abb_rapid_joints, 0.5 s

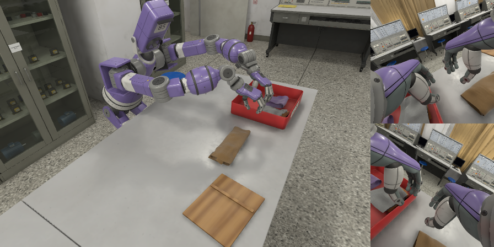R joints 130 12 -78 55 65 -61 40, 756 -3 944, 12 17 -98, 98 13 14, 31, tips 15 24 124, 21 70 126, 4 70 125, -13 70 122. L joints 142 24 -105 59 99 -43 33, 756 77 944, 9 -30 -95, -98 14 -14, 32, tips 15 -23 125, 21 -70 125, 4 -70 125, -13 -70 121. Torso joints 261. Base. Camera 1021 -951 1543, -46 67 -59, 84 55 -4
T_ROB_R: MoveAbsJ [130.3,12.5,-77.7,54.7,65.5,-61.1,39.9], vmax, fine, tool0;
T_ROB_R: g_MoveTo 31.4;
T_ROB_R: Set_thumb [15.1,23.6,124.1];
T_ROB_R: Set_index [20.9,70.1,125.6];
T_ROB_R: Set_middle [4.1,70.0,125.4];
T_ROB_R: Set_ring [-12.9,70.0,121.9];
T_ROB_L: MoveAbsJ [142.0,24.4,-104.7,59.1,98.6,-43.5,32.6], vmax, fine, tool0;
T_ROB_L: g_MoveTo 31.6;
T_ROB_L: Set_thumb [15.1,-23.5,124.6];
T_ROB_L: Set_index [21.0,-70.1,125.1];
T_ROB_L: Set_middle [4.1,-70.1,125.4];
T_ROB_L: Set_ring [-12.7,-70.4,121.2];
Set_torso [260.8];
Set_base [0.0,0.0,0.0];

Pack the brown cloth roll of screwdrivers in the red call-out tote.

T_ROB_R: MoveAbsJ [130.3,12.4,-77.7,54.6,65.5,-61.1,39.9], vmax, fine, tool0;
T_ROB_R: g_MoveTo 31.7;
T_ROB_R: Set_thumb [15.1,23.7,124.2];
T_ROB_R: Set_index [20.9,70.3,125.4];
T_ROB_R: Set_middle [4.1,70.5,125.3];
T_ROB_R: Set_ring [-12.7,69.9,121.6];
T_ROB_L: MoveAbsJ [142.0,24.5,-104.7,59.1,98.6,-43.5,32.5], vmax, fine, tool0;
T_ROB_L: g_MoveTo 31.7;
T_ROB_L: Set_thumb [14.9,-23.2,124.5];
T_ROB_L: Set_middle [4.1,-70.5,125.3];
Set_base [1.3,-80.4,0.6];
